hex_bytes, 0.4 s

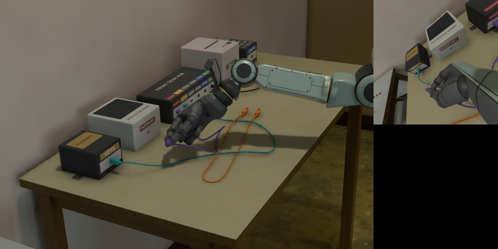R -61 727 1473, -44 36 -82, -61 55 57, 0, tips 28 59 143, 28 79 151, 7 49 77, -13 45 71. Base. Camera 805, -2 42 91, 100 5 0

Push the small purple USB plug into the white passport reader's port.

8A79396EC72D9BCB08FFF800800800800800800800800800800800800800800800
